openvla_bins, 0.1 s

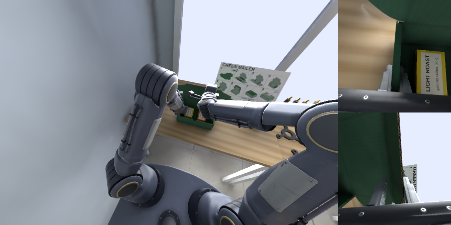R 226 -132 639, 31 -51 81, 11 -82 -56, 31. L 80 -13 822, 17 13 98, 95 25 -20, 9. Base. Camera 1447, 0 -62 -79

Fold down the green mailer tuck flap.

128 129 128 128 128 128 71 128 128 128 128 128 128 16 128 128 128
